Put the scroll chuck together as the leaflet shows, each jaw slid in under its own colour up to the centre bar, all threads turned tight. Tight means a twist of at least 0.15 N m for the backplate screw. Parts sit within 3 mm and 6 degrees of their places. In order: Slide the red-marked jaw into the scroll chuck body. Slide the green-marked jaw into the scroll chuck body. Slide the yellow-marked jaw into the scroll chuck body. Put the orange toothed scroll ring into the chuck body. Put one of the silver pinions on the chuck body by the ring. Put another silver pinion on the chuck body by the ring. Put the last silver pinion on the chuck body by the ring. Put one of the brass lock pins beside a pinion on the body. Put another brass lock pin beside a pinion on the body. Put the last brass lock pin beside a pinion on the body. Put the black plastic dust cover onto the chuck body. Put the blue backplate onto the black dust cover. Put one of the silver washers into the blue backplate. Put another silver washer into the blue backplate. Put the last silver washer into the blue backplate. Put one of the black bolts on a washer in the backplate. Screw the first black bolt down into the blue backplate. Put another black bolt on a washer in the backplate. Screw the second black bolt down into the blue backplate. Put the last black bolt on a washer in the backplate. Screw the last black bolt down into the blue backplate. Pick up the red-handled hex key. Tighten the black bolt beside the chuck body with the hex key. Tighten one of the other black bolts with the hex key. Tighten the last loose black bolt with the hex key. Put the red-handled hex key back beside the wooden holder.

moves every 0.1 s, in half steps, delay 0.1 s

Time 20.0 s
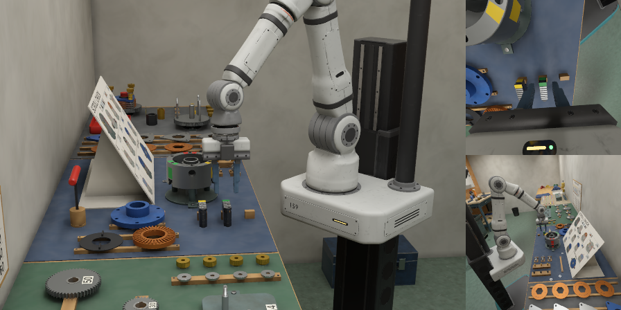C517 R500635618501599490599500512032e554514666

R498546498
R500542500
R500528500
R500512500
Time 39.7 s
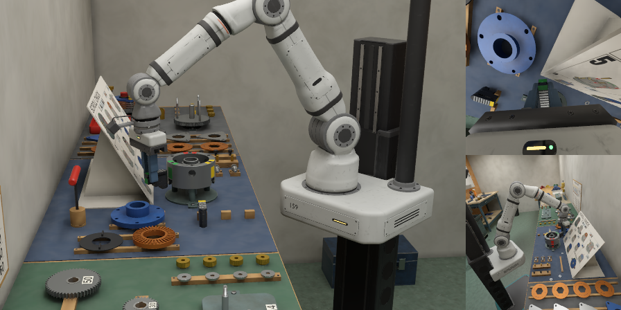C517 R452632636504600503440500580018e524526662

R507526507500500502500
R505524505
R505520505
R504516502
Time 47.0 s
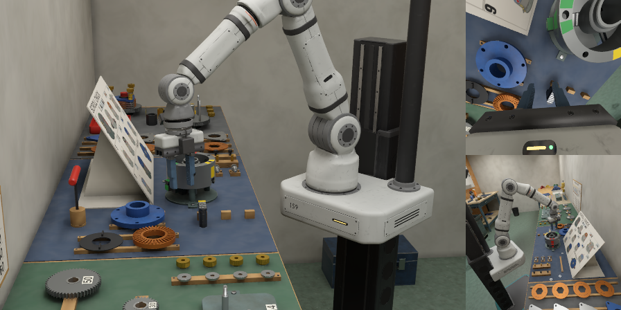C517 R475630617504600492586500552036e538519661

R545510495498548500500
R532508498498536500500
R522506501500522500500
R512504499500512500500
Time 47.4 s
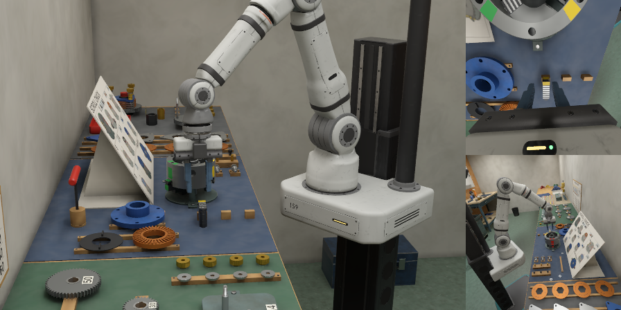C517 R484633616502599490598500518036e544517662

hold
hold
hold
hold
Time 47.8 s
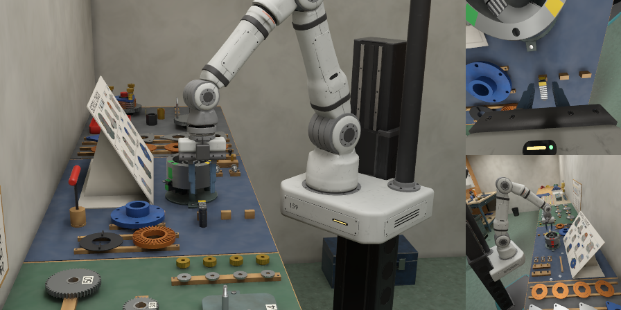C517 R486633616501599489599500512036e545517662

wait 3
R500510500500500500494
R498524500
R498540500
R498546500
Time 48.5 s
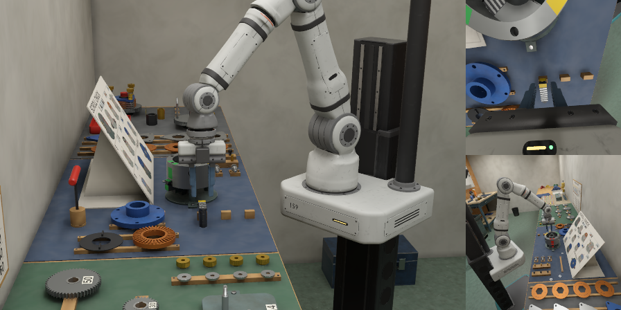C517 R486636616501599489599500512030e544517662

R500540500
R500526500
R500512500
R500504500
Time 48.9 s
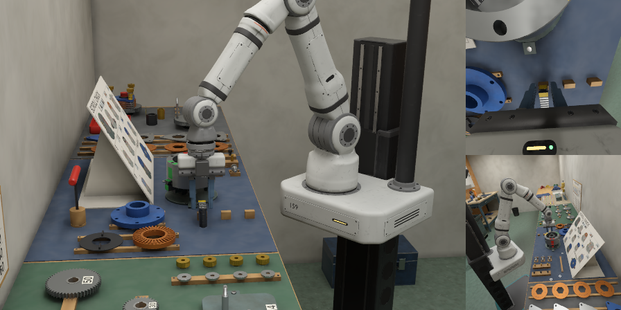C517 R485643616501599490599500512030e539519659

hold
R500500500500500500470
hold
hold
hold
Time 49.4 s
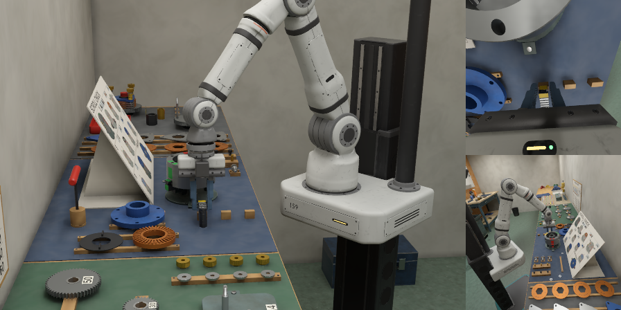C517 R485644616501599489599500512021e539520658

hold
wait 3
R502488500500496500500
R502476502500488500500
R505462505500468500500
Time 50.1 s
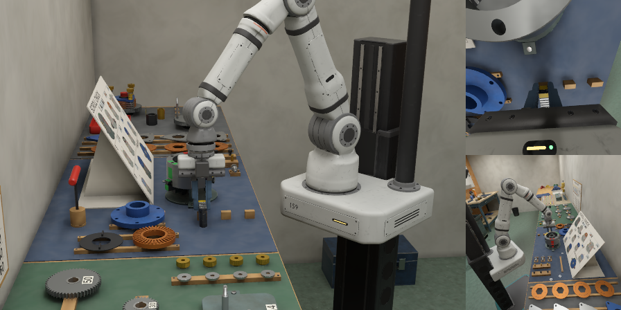C517 R486643616501599490599500513018e539520659

R509454509498446500500
R512446514498420500500
R516440516498404500500
R520438519500394500500
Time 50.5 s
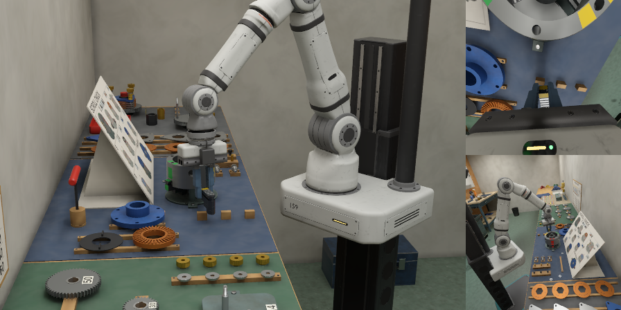C517 R487635618505599490588500547018e544517662

R522436521500390500500
R521438525500388500500
R523440527500390498500
R525442529500390498500
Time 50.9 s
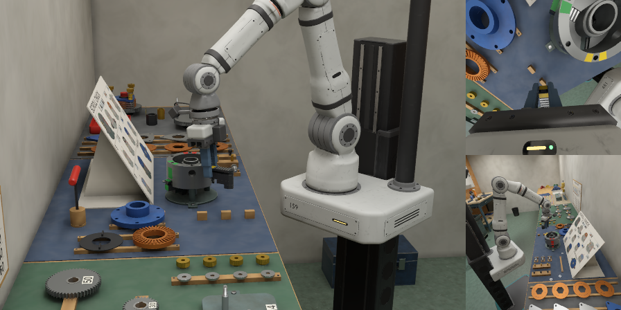C517 R492621623509600497523500597018e553514668

R526444531500390498500
R530448534498388500500
R532452536500388500500
R533458540500388500500
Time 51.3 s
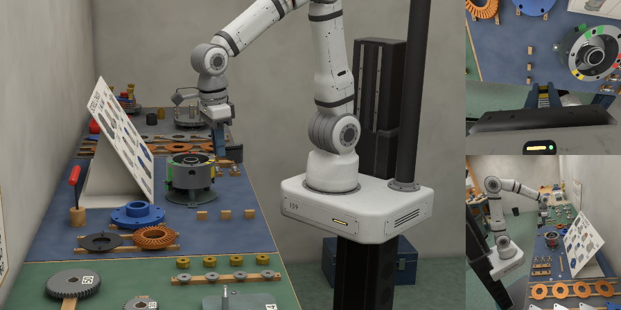C517 R498610629509600505448500585018e563512674

R537466543500390498500
R537488543500390498500
R535510541500390498500
R524534531500388500500
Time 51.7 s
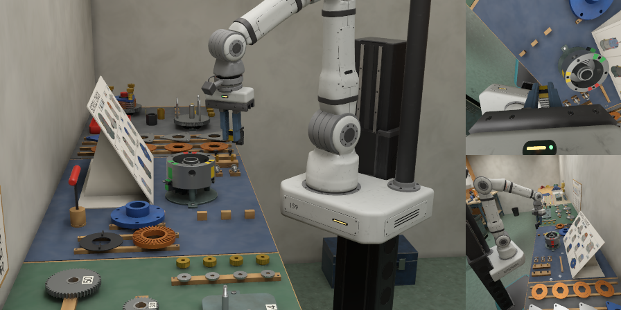C517 R504605637503600509406500534018e571511680

R516550520500388500500
R509564511502392500500
R503570504502398500500
R500570500500408500500
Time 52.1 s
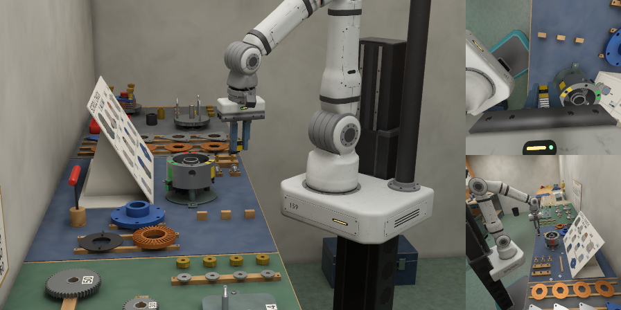C517 R508617641495599509413500451018e574511682

R498564498500422500500
R498552498500438500500
R498540500500452500500
R498526500500466502500
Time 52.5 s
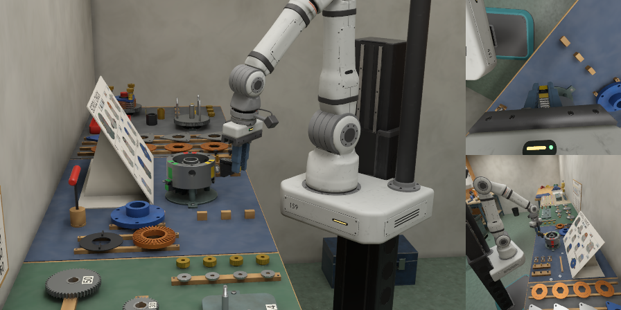C517 R508630641492599505449500414018e569511679

R498516500500480502500
R500506500
R500500500500498500500
hold
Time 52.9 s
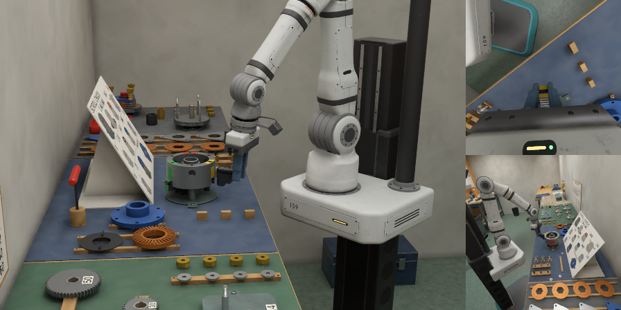C517 R507633641491599504461500408018e568511678

R500498500
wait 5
R500508500
R498520502
R496532501
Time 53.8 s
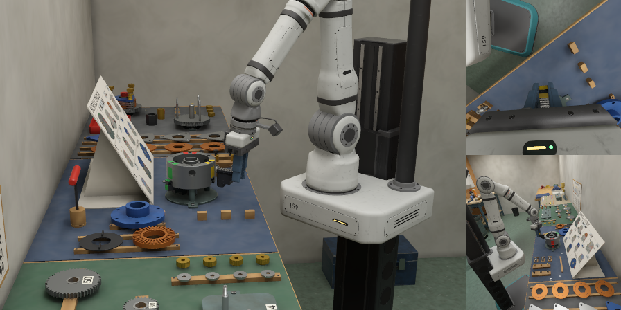C517 R507634641491599504461500408018e567511677

R492534501
R489526505
R487514506
R487504506
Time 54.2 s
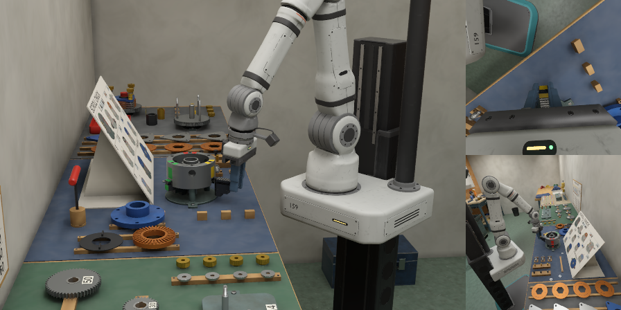C517 R505641642491599504461500408018e560512673

R489498505
hold
R496496501
R498496502
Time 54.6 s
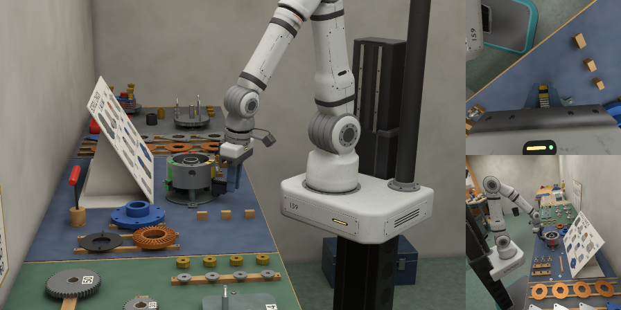C517 R504641642491599504460500408018e560512673

R496496501
R496496501
R494498501
R496498501
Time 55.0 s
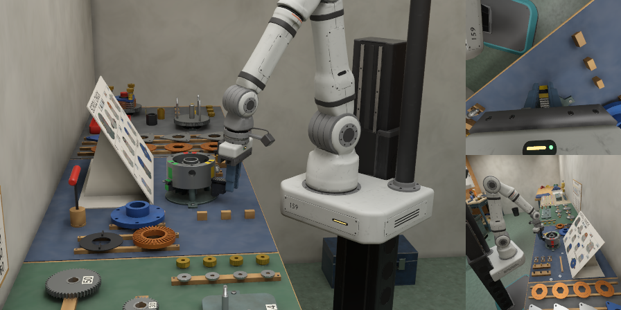C517 R503641642491600504460500408018e559512673

hold
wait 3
R493498505
R485498508
R474498511
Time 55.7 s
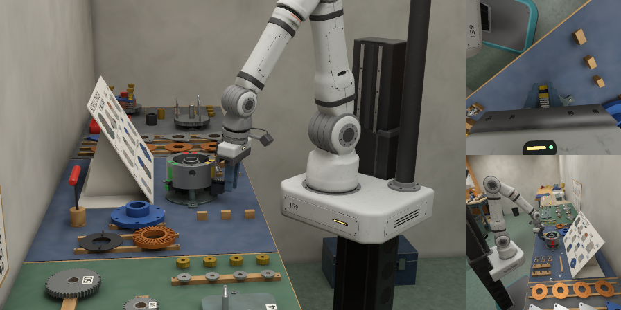C517 R502641643491599504461500408018e559512673

R472498513
R472498513
R474498511
R481498510
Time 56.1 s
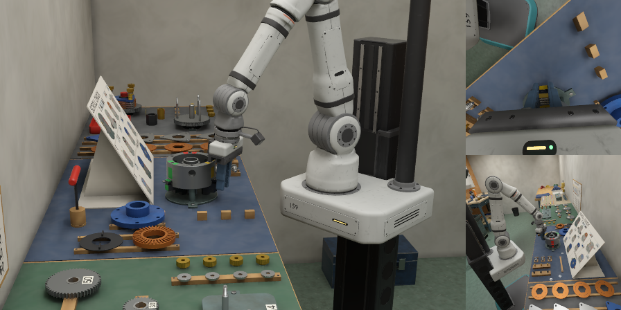C517 R496641646491599504461500408018e555513672

R485498506
R491496505
R494496503
R496496503
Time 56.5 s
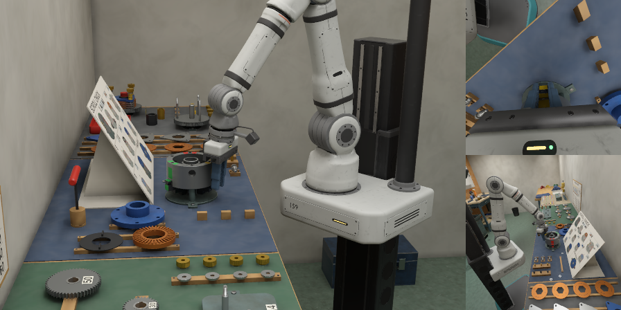C517 R494641646491599504461500408018e554513672

hold
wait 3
R500498500
hold
hold
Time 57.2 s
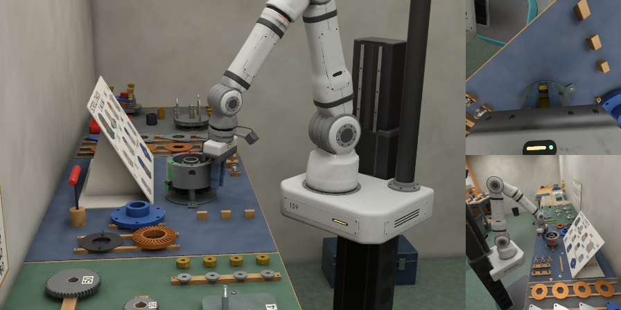C517 R493641647491599504461500408018e554513672

hold
R500500500500500500512
hold
hold
hold
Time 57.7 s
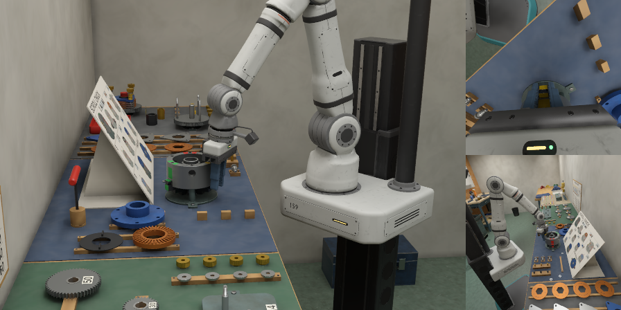C517 R493641647491599504460500408025e553513672

R504494500
R508484497
R511466493498502500540
R510442487498508500540
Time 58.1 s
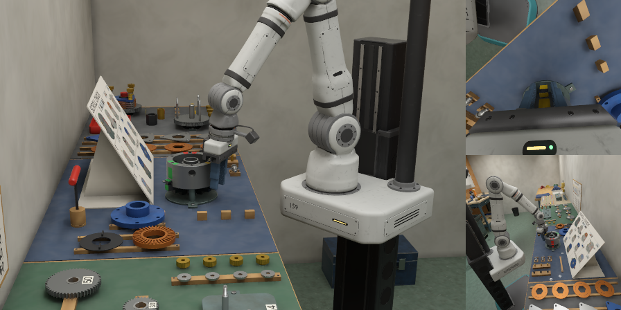C517 R494639646491599504460500408034e557512673

R503420476500520500540
R491402461500540498540
R476394447499556496540
R466392433497566496540
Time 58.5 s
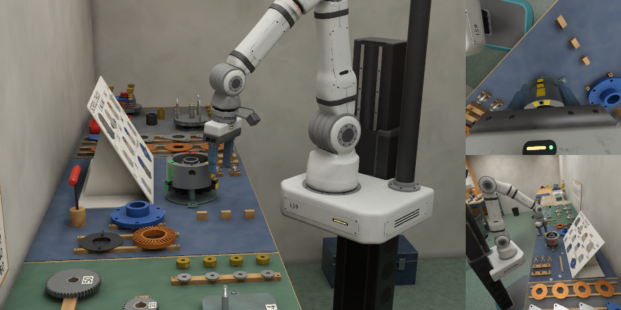C517 R494625642491600505448500415066e564511676

R461406423497568496536
R458436414496564498500
R455476410498562498500
R455520408498562498500
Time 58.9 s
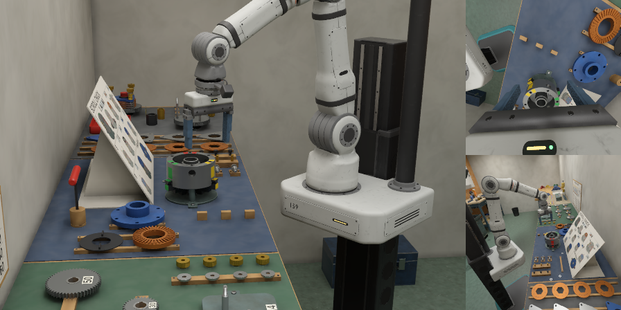C517 R487606627496600505416499446102e560512673

R455556408496562498500
R456584412494564499500
R456594414494566501500
R456592412496566501500
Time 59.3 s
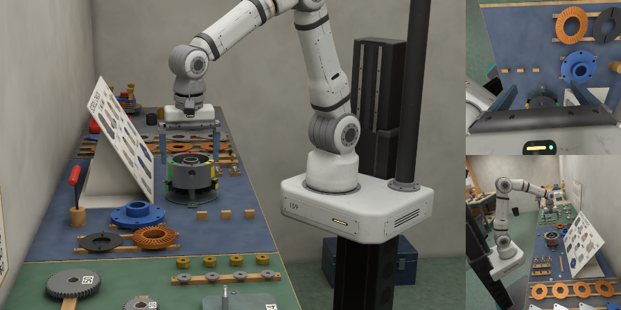C517 R478614609500600504401500487110e544518659

R455580408496562501500
R454564412496554501500
R460546418496544501500
R464530429498530502500
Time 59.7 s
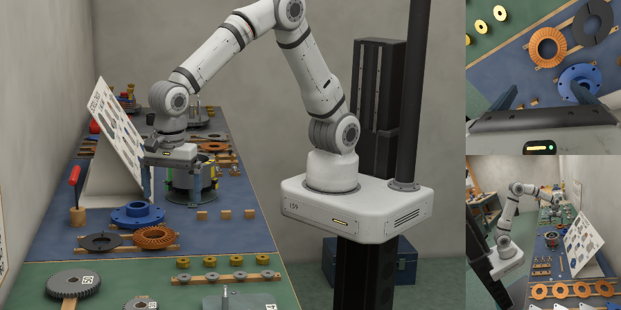C517 R469630591500600502405500530110e530528644

R471518442498518502500
R479510461498510502500
R489504478
R495500491
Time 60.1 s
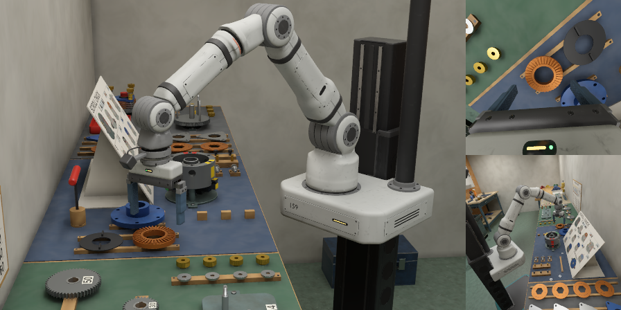C517 R462635578500600500411500545110e523537635

hold
R500500500
hold
hold
hold
